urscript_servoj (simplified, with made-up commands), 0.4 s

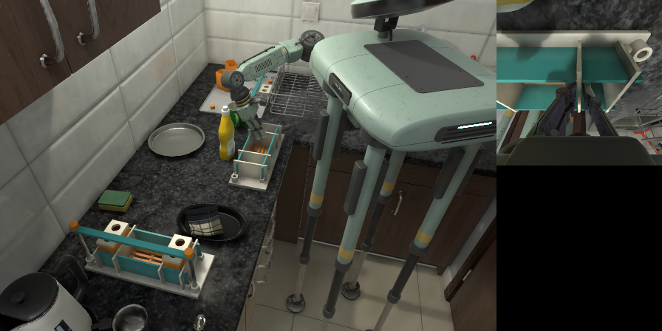R joints 0 108 -92 116 128 -98 52, 399 273 74, -22 -41 -88, 88 -48 0, 12. Torso joints 613. Base. Camera -719 579 907, 74 -17 -65, -22 -98 0
servoj([0.0030, 1.8839, -1.6035, 2.0212, 2.2272, -1.7085, 0.9128])
rq_move(230)
set_torso([0.613])
set_base([0.000, 0.000, 0.0000])

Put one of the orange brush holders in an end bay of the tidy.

rq_move(227)
set_base([0.000, 0.000, -0.0002])
